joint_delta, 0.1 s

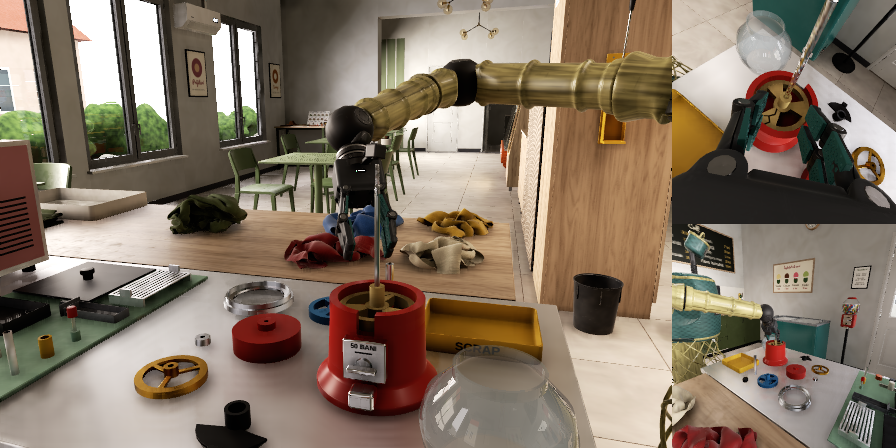R joints 100 63 71 109 -51 -49 -59, 706 -197 205, 4 70 -71, 100 -6 0, 52. Torso joints 677. Base. Camera 903 513 415, -19 -95 -24, -98 20 -2

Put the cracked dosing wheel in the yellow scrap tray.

R484492502498492513500496 T512 B500500500
